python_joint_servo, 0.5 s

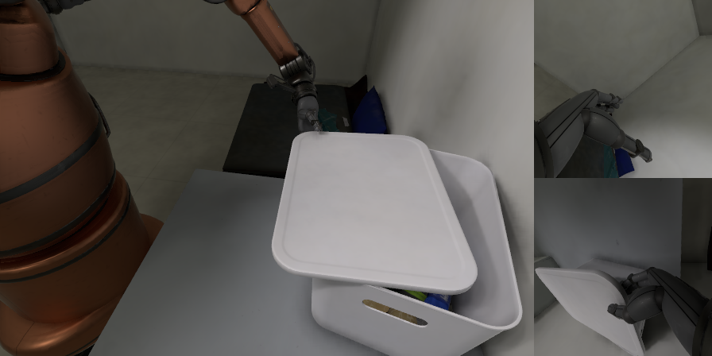R joints 50 76 -14 51 -61 74 -39, 167 -663 214, -89 -42 14, -14 -5 -99, 19, tips 12 23 104, 20 55 106, 5 55 105, -9 36 48. L joints 17 56 6 119 123 75 -95, 509 28 438, 17 -97 17, -98 -17 6, 81, tips 13 10 103, 18 -89 104, 3 -89 105, -11 -90 102. Torso joints 27. Camera -418 -660 585, 74 14 -66, 18 -98 -1
right.servo_j([0.874, 1.330, -0.247, 0.897, -1.059, 1.290, -0.676])
right.gripper.move(0.019)
right.move_thumb(0.012, 0.023, 0.104)
right.move_index(0.020, 0.055, 0.106)
right.move_middle(0.005, 0.055, 0.105)
right.move_ring(-0.009, 0.036, 0.048)
left.servo_j([0.296, 0.975, 0.107, 2.081, 2.155, 1.314, -1.650])
left.gripper.move(0.081)
left.move_thumb(0.013, 0.010, 0.103)
left.move_index(0.018, -0.089, 0.104)
left.move_middle(0.003, -0.089, 0.105)
left.move_ring(-0.011, -0.090, 0.102)
torso.move(0.027)

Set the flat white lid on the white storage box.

right.servo_j([0.846, 1.225, -0.208, 1.060, -1.037, 1.183, -0.607])
right.gripper.move(0.032)
right.move_thumb(0.012, 0.017, 0.104)
right.move_index(0.019, 0.062, 0.105)
right.move_middle(0.006, 0.061, 0.105)
right.move_ring(-0.009, 0.034, 0.056)
left.servo_j([0.296, 0.974, 0.107, 2.082, 2.156, 1.313, -1.650])
